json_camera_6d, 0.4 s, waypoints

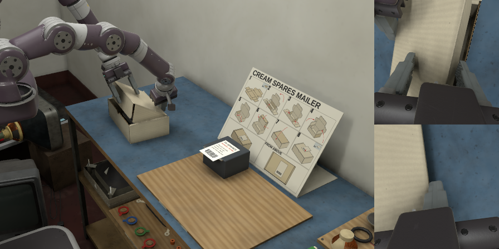R -100 -67 1780, -11 51 85, 86 -38 34, 0. L -229 -111 1736, 40 89 23, -85 45 -28, 68. Base. Camera 1673, 1 -86 -50
{"right": {"position": [-0.100, -0.067, 1.780], "rotation": [-0.497, -0.772, 0.397, 0.860, -0.379, 0.341], "gripper": 0.000}, "left": {"position": [-0.229, -0.111, 1.736], "rotation": [0.350, 0.083, -0.933, -0.846, 0.455, -0.277], "gripper": 0.068}, "base": [0.000, 0.000, 0.000]}

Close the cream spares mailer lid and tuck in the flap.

{"right": {"position": [-0.100, -0.067, 1.781], "rotation": [-0.497, -0.772, 0.396, 0.861, -0.379, 0.341], "gripper": 0.000}, "left": {"position": [-0.231, -0.094, 1.745], "rotation": [0.324, 0.081, -0.942, -0.855, 0.451, -0.256], "gripper": 0.071}, "base": [0.000, 0.000, 0.000]}
